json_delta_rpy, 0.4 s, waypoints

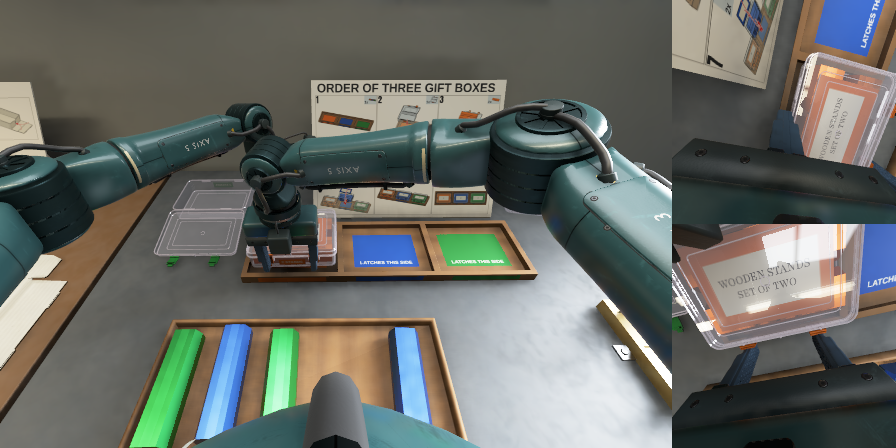R 461 83 56, 3 -2 -100, 1 -100 2, 74. L 604 85 59, 3 -29 -96, -100 -2 -3, 0. Base. Head 0 43. Camera 113 0 478, 73 0 -68, 0 -100 0

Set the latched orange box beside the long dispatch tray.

{"right": {"position": {"x": 8.0, "y": 0.0, "z": -16.0}, "rotation": {"roll": 0.0, "pitch": -1.5, "yaw": -0.2}}, "left": {"position": {"x": -6.0, "y": -2.0, "z": -18.0}, "rotation": {"roll": -0.1, "pitch": 1.3, "yaw": -0.5}}, "base": {"forward": 0.7, "left": 0.0, "turn_left": 0.0}}
